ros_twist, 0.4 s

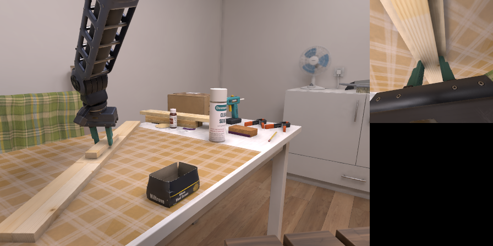R 884 527 41, 35 -5 -94, 14 99 0, 34. Camera 61 359 274, 97 -13 -21, -13 -99 0

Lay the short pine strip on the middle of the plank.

twist: {linear: {x: 0.001, y: 0.000, z: -0.007}, angular: {x: 0.00, y: 0.00, z: 0.00}}
gripper: {position: 0.061}
